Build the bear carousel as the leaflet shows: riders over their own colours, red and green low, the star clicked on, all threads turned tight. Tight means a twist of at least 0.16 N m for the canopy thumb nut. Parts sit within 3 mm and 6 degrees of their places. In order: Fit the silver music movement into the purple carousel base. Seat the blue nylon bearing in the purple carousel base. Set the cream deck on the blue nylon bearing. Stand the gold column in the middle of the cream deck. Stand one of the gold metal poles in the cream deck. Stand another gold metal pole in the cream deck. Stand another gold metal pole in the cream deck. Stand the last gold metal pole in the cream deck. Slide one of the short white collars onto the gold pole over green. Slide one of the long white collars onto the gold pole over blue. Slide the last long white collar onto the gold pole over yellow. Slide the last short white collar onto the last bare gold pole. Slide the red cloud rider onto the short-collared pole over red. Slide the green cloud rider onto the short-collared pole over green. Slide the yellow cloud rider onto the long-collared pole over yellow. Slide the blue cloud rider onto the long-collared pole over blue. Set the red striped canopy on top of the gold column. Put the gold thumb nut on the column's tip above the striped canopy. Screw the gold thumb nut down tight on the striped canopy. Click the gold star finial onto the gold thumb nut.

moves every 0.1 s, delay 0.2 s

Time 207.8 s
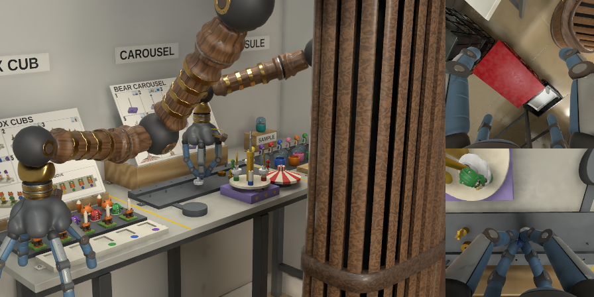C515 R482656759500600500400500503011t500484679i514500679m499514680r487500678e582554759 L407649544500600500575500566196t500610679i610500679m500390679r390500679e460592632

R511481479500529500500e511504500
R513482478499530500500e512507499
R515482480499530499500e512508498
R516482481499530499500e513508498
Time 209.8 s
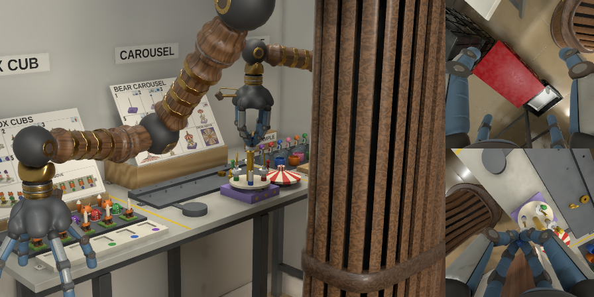C515 R525621732499600501564500577011t500484679i514500679m499514680r487500679e625563754 L408649544500600500575500566196t500610679i610500679m500390679r390500679e460592632

hold
R500500500
hold
R501499499
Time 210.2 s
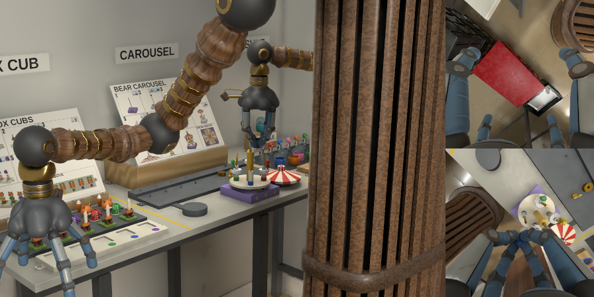C515 R528622733499600500568501573011t500484679i514500679m499514680r487500679e630565752 L408649544500600500575500566196t500610679i610500679m500390679r390500679e460592632

hold
R496502499501499500500
R487507499501499499500
R486509499500499499500
R492508500
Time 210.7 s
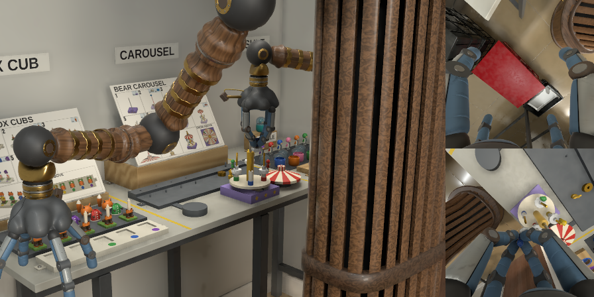C515 R527622733500600500568500574011t500484679i514500679m499514680r487500679e629565752 L408649544500600500575500566196t500610679i610500679m500390679r390500679e460592632

R499507500
R502506499
R502505498m503483490r513500492
R501505499
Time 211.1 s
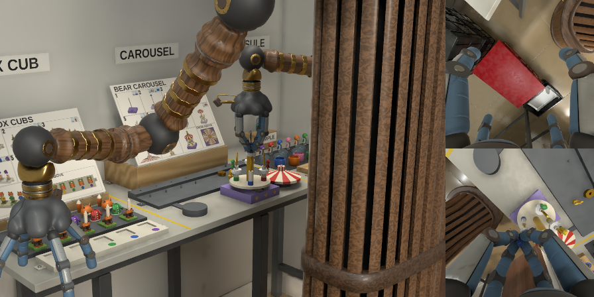C515 R523627733501600500567499574011t500484679i514500679m499514680r487500679e625567752 L407649544500600500575500566196t500610679i610500679m500390679r390500679e460592632

hold
R500501499
hold
hold
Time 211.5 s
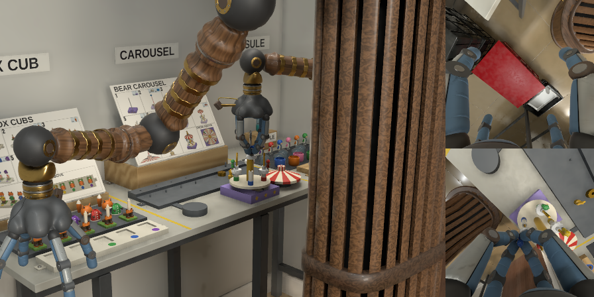C515 R523629733501600500567500574011t500484679i514500679m499514680r487500678e625568752 L408649544500600500575500566196t500610679i610500679m500390679r390500679e460592632

hold
R501508500500500499500e498500501
R501517500499500499500e497502499
R501520499
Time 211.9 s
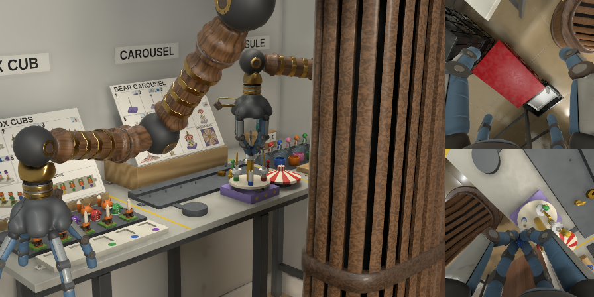C515 R523629733501600500567499574011t500484679i514500679m499514680r487500678e625568752 L408649544500600500575500566196t500610679i610500679m500390679r390500679e460592632

R501519499
R501514500
R501508499t500509495i488501493m503487493r510500494
R501503499500500500500t500503499i496500498m501495498r503500499
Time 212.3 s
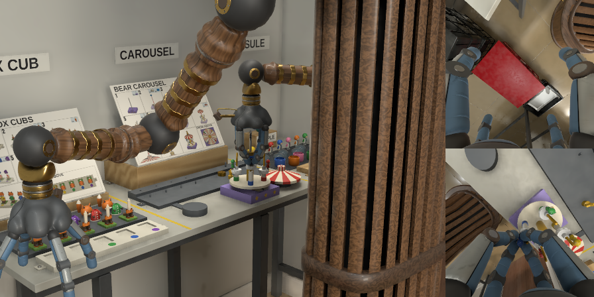C515 R523638733502600499567499574011t500484679i514500679m499514680r487500678e625570750 L408649544500600500575500566196t500610679i610500679m500390679r390500679e460592632

Rt500499500i501500500m500501500r499500500
Rt500499500i501500500m500501500r499500500
R501500499t500498499i502500499m500502499r498500499
Rt500498499i502500499m500502499r498500499
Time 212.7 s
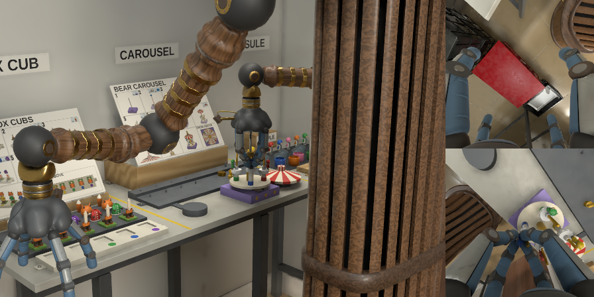C515 R523639733502600499567499574014t500482680i516500679m499515680r485500679e625571750 L408649544500600500575500566196t500610679i610500679m500390679r390500679e460592632

Rt500494500i506500500m500507500r494500500
Rt500495500i506500501m500508500r493500501
Rt500497500m500506500
Ri502500500m500502499
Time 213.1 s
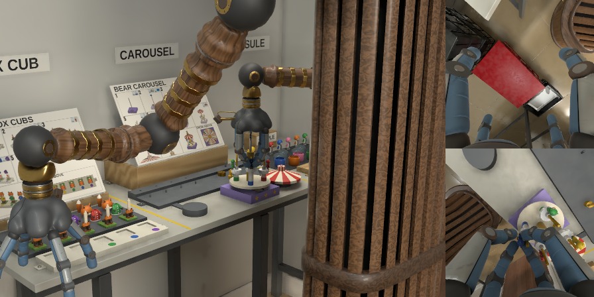C515 R524640733502600499567499574022t500478679i519500678m499519679r482500678e625571749 L408649544500600500575500566196t500610679i610500679m500390679r390500679e460592632

Rt500501500
hold
hold
R500488499
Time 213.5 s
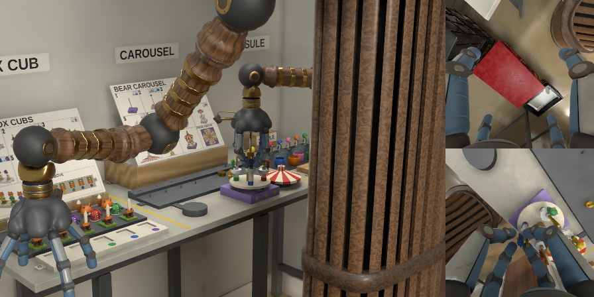C515 R524640733502600499567499574026t500477679i522500679m499523678r478500679e625571749 L408649544500600500575500566196t500610679i610500679m500390679r390500679e460592632

R501476499500499500500e496490508
R502474499500493500500e497484511
R503478499500485500500e498482511
R505484498500477500500e499480512
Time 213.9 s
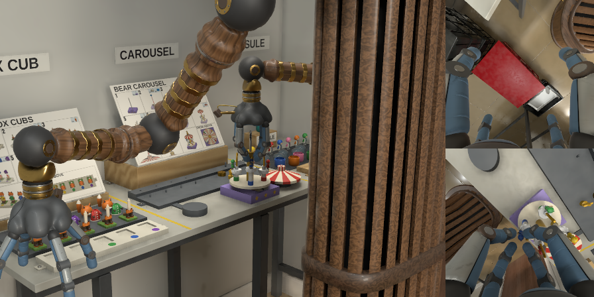C515 R524633733502600499565499576026t500477679i522500679m499523678r478500679e625569751 L408649544500600500575500566196t500610679i610500679m500390679r390500679e460593632

R507489498500472500500e502478512
R509492498500470500500e504478511
R510493498500470500500e505479509
R511494499500470500500e506480508
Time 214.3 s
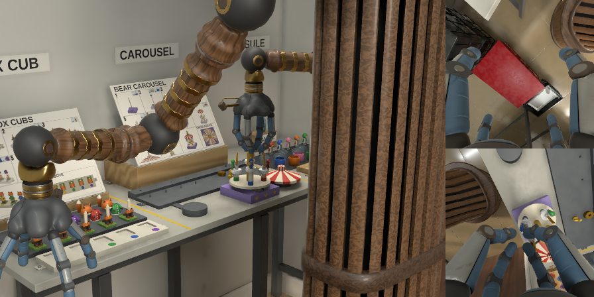C515 R526627732502600500534499594026t500477679i522500679m499523678r478500679e626560756 L408649544500600500575500566196t500610679i610500679m500390679r390500679e460592632

R511495499499470500500e507479507
R512497499499470500500e508478507
R512497500500470500500e507480506
R512498501500470500500e507483504
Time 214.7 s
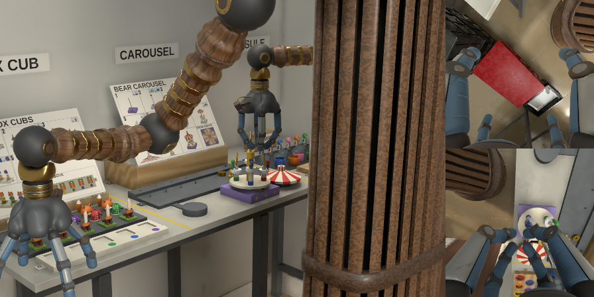C515 R530625732501600501493499600026t500477679i522500679m499523678r478500679e629551760 L408649544500600500575500566196t500610679i610500679m500390679r390500679e460592632

R511499502499470500500e507481504
R511501502499470500500e506480504
R510501504500470500500e506480504
R509502506500470500500e504481504
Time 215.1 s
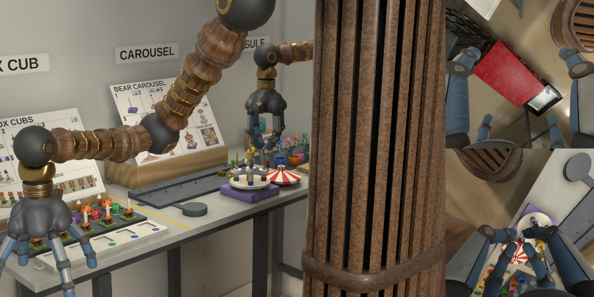C515 R535624733501600501449499586026t500477679i522500679m499523678r478500679e633542762 L408649544500600500575500566196t500610679i610500679m500390679r390500679e460592632

R507503508500470500500e502482504
R504504509500470500500e499483504
R502503509499470500500
R500503509499470500500
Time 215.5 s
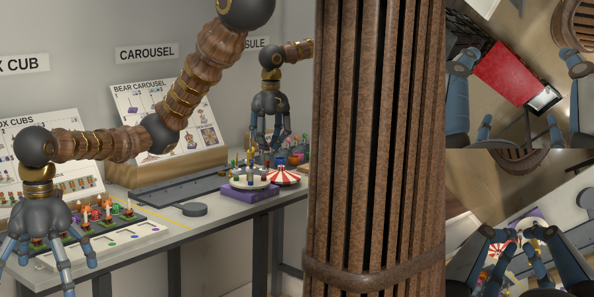C515 R538626736500600501412499548026t500477679i522500679m499523678r478500679e636533764 L408649544500600500575500566196t500610679i610500679m500390679r390500679e460593632

R499504510500470500500
R498503510500470500500
R497503508500470500500e489485505
R496503508500470500500e487485505
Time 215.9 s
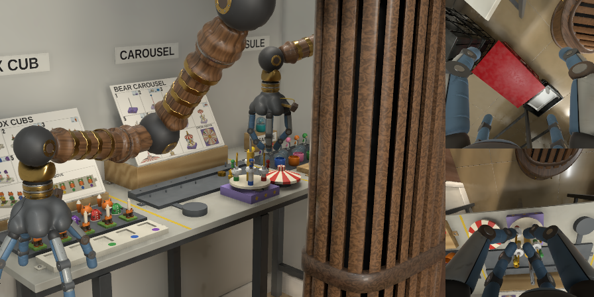C515 R538628740500600501400500509026t500477679i522500679m499523678r478500679e634526765 L408649544500600500575500566196t500610679i610500679m500390679r390500679e460592632

R495503508500470500500e487486505
R495503509500470500500
R495503508500470500500
R495504508501475500500
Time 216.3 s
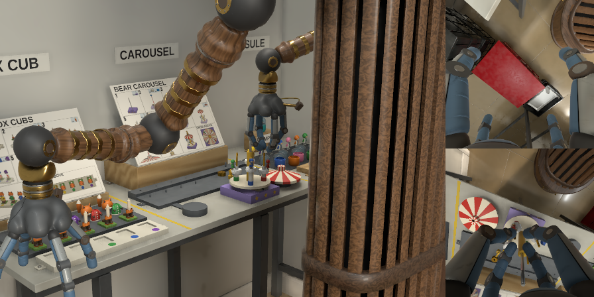C515 R536630745500600500409500458026t500477679i522500679m499523678r478500679e630519767 L408649544500600500575500566196t500610679i610500679m500390679r390500679e460592632

R495505507500481500500
R496503504500489500500
R499500501
hold
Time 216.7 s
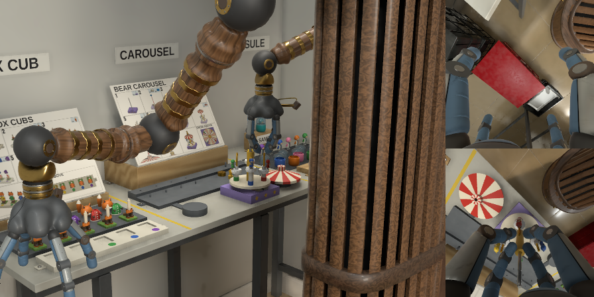C515 R533632749500600500429500430026t500477679i522500679m499523678r478500679e626517768 L408649544500600500575500566196t500610679i610500679m500390679r390500679e460593632

hold
R504495494500510500500
R507490488500520500500e508500499
R508490485500526501500
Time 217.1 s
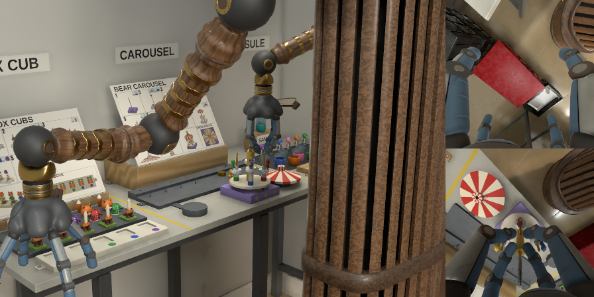C515 R533632748500600500428501430026t500477679i522500679m499523678r478500679e625516769 L408649544500600500575500566196t500610679i610500679m500390679r390500679e460593632

R508493483500530500500
R507495482500532500500
R504495482500532500500
R499495482499532500500e500515498
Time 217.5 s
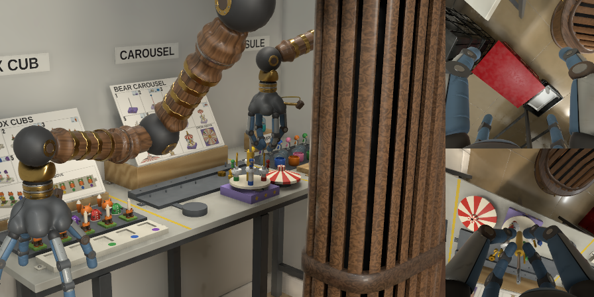C515 R537628742500600500406500466026t500477679i522500679m499523678r478500679e630519767 L408649544500600500575500566196t500610679i610500679m500390679r390500679e460593632

R493496485500532500500
R487498491500532500500
R483499497500532500500
R482499502500531500500
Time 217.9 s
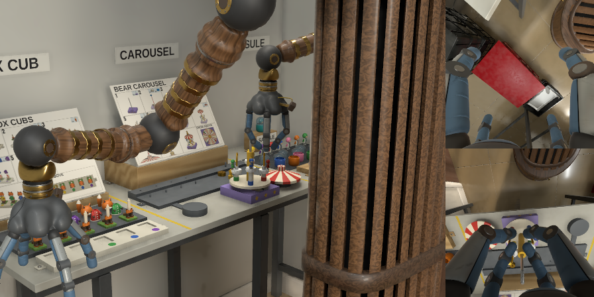C515 R535626735500600500401500515026t500477679i522500679m499523678r478500679e631526766 L408649544500600500575500566196t500610679i610500679m500390679r390500679e460592632

R482500504500531500500e486517499
R484502505500528500500e487515499
R486502505500521501500e490512499
R492501503500512501500
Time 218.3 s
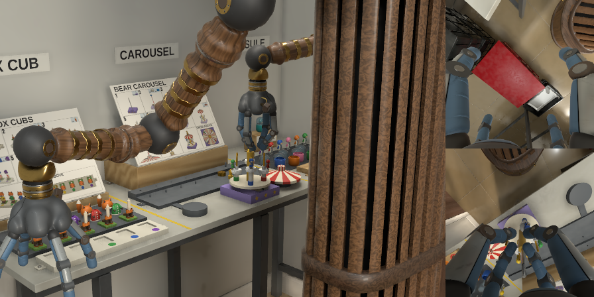C515 R527626737500600500419500559026t500477679i522500679m499523678r478500679e626535765 L408649544500600500575500566196t500610679i610500679m500390679r390500679e460592632

hold
hold
hold
R501487500t500495500i505500500m501505501r494500500
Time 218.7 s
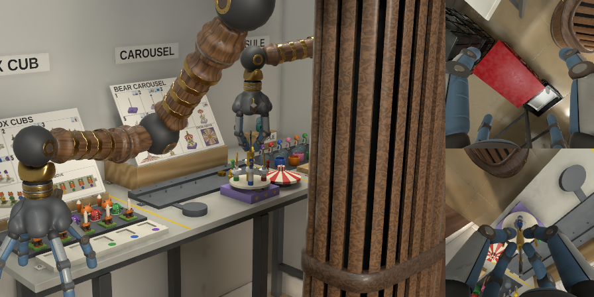C515 R524627738500600500430500571026t500477679i522500679m499523678r478500679e623538765 L408649544500600500575500566196t500610679i610500679m500390679r390500679e460592632

R501473501t500492500i508500500m501508501r492500500
R503462503
R505457506500499500500e506473505
R509462511m500502500r498500500e509475503
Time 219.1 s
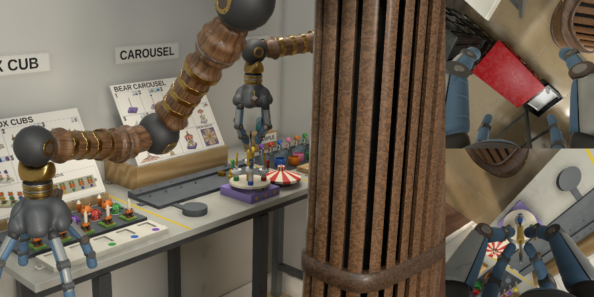C515 R524619739499600500429500571036t500472679i527500679m500528679r473500679e624536766 L408649544500600500575500566196t500610679i610500679m500390679r390500679e460592632

R513473516e514482500
R517489523
R521504529
R524519532500499500500
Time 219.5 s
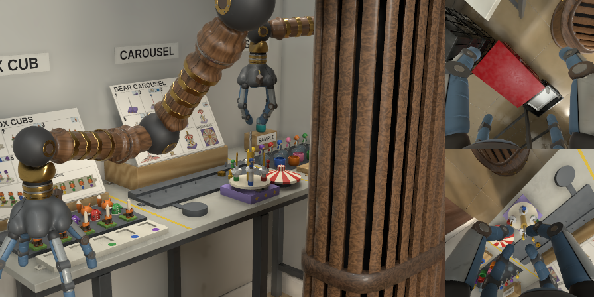C515 R528605745499600500429499570042t500469679i530500679m500531679r470500679e629526767 L408649544500600500575500566196t500610679i610500679m500390679r390500679e460593632

R525529533e522508491
R524535532
R522538531501499500500
R521540529
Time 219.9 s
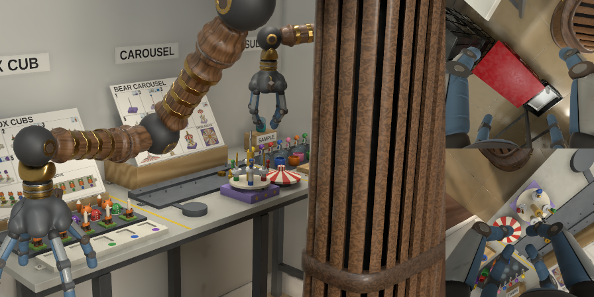C515 R538615759499600500428500569042t500469679i530500679m500531679r470500679e641527763 L408649544500600500575500566196t500610679i610500679m500390679r390500679e460593632

R521541527e510516492
R519540525e504515494
R517537523e504515494
R513530516501499500500
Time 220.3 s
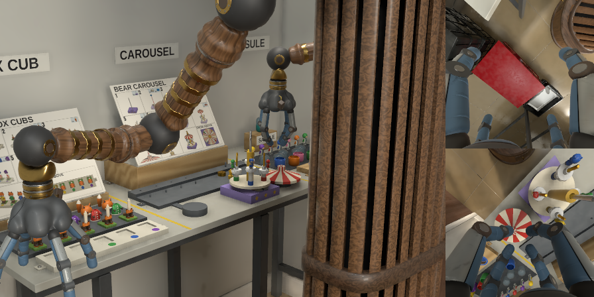C515 R548633772500600499427500569042t500469679i530500679m500531679r470500679e647534759 L408649544500600500575500566196t500610679i610500679m500390679r390500679e460592632

R508522509
R504511504
hold
hold
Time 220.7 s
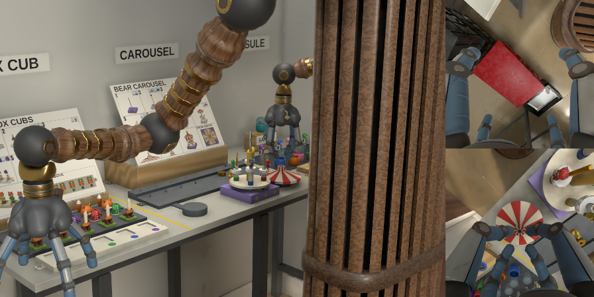C515 R553646779500600500427500568042t500469679i530500679m500531679r470500679e649540757 L408649544500600500575500566196t500610679i610500679m500390679r390500679e460592632

hold
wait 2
R499499499
hold
hold
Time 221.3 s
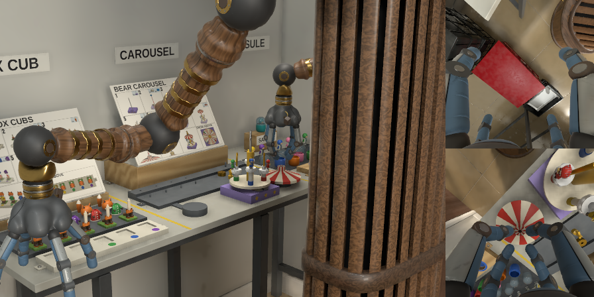C515 R553646779500600500427500568042t500469679i530500679m500531679r470500679e649541756 L408649544500600500575500566196t500610679i610500679m500390679r390500679e460592632

hold
R500510498500501500500
R500520498
R500523499
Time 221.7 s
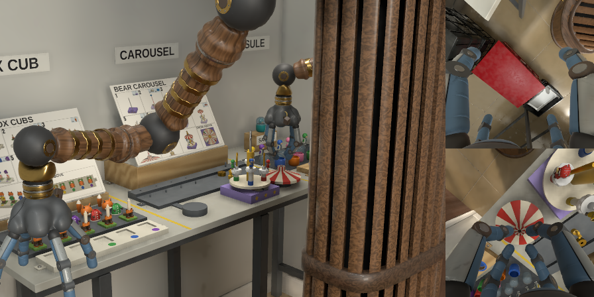C515 R552646779500600500427500568042t500469679i530500679m500531679r470500679e649541756 L408649544500600500575500566196t500610679i610500679m500390679r390500679e460592632

R500519500e493509500
R501513499
R501507499
hold
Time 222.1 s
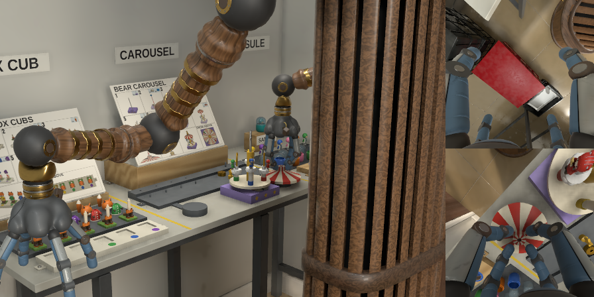C515 R552656779500600500427500569042t500469679i530500679m500531679r470500679e647546756 L408649544500600500575500566196t500610679i610500679m500390679r390500679e460592632

hold
Rt500503500i497500500m500496500r503500500
Rt500509500i492500500m500491500r509500500
Rt500513500i488500500m500487500r513500500
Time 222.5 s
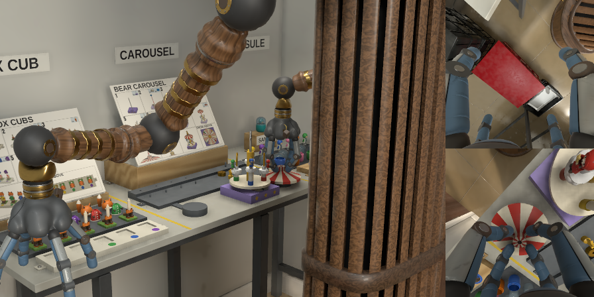C515 R552657779500600500427500569042t500469679i530500679m500531679r470500679e646547755 L408649544500600500575500566196t500610679i610500679m500390679r390500679e460592632

Rt500507499i494500499m500494499r506500499
Rt500505497i493500496m500492496r508500496
Rt500509494i487500492m500485491r514500491
Rt500510494i486500492m500484491r515500491
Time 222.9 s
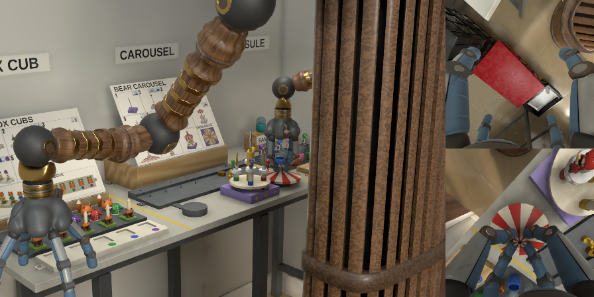C515 R552657779500600500427500569025t500478680i523500679m500523680r478500680e646547755 L408649544500600500575500566196t500610679i610500679m500390679r390500679e460592632

R500499499t500509495r514500492
Rr513500493
hold
hold
R500488499
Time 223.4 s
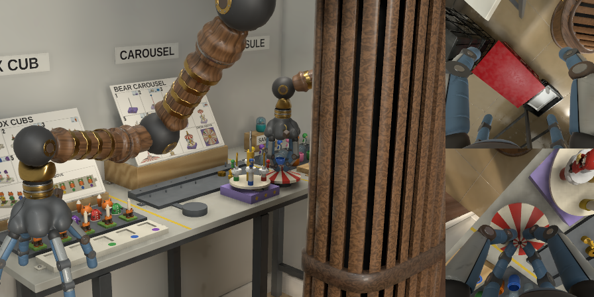C515 R552657779500600500427500569023t500479678i522500678m500522678r479500678e646547755 L408649544500600500575500566196t500610679i610500679m500390679r390500679e460592632

R500476499
R500464498
R499456497t500509495i486500493m500484491r514501492e504476506
R498452496t500511494i484500492m500482490r516501491e501472508
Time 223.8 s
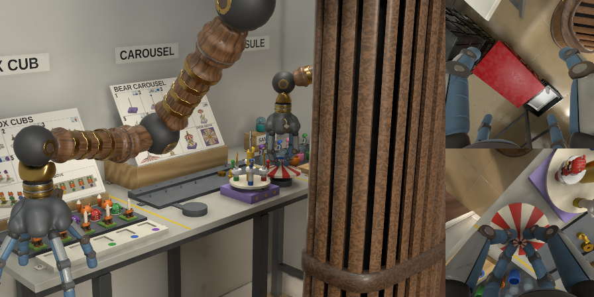C515 R552650779500600500427500569023t500479678i521500678m500522678r479500678e648545756 L408649544500600500575500566196t500610679i610500679m500390679r390500679e460592632

R496450495t500512493i482500490m500480488r518501489e501473507
R493450492t500513493i481500490m500479488r519501489e497476507
R491451489e495476507
R487453485i481499490e491478508
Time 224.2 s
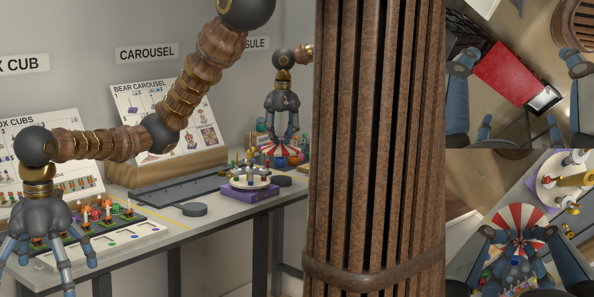C515 R551629778500600501427499569022t500479678i521500678m500521678r479500678e650533758 L408649544500600500575500566196t500610679i610500679m500390679r390500679e460592632

R483456481e487480509
R478461476e482484510
R474466473e477487511
R471474469e470491512
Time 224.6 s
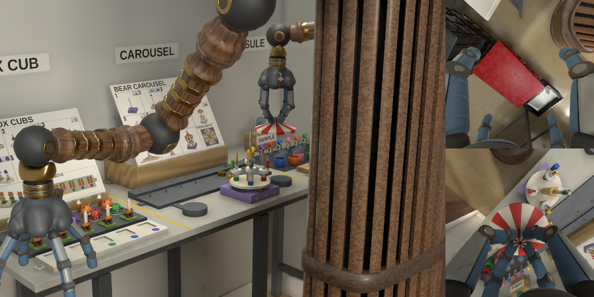C515 R545609771500600501427499569022t500480678i521500678m500521678r479500678e648523761 L408649544500600500575500566196t500610679i610500679m500390679r390500679e460593632

R469481466e466494512
R470488466e465497511
R472494469500500500500
R479501476
